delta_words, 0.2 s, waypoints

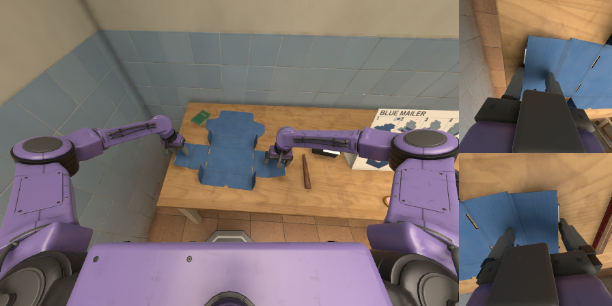R 236 683 378, 5 100 0, 99 -5 -12, 92. L -250 677 438, 17 99 -2, 98 -17 -12, 46. Base. Head 0 57. Camera 700, 0 84 54, 100 0 0

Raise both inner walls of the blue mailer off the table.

R left 1 down 8 near 1 tipnear 1 tipright 1 open 2 L right 24 up 31 near 1 tipaway 0 close 1 B500500500
